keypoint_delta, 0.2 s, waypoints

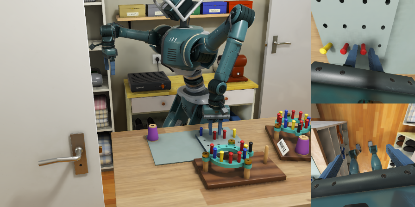R -258 433 1652, 0 100 0, -40 0 92, 110. L 245 618 1244, 0 100 0, -100 0 2, 28. Base. Camera 673, -1 36 93, 100 3 0

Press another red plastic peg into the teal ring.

R500500500 L500500500499500500499500500
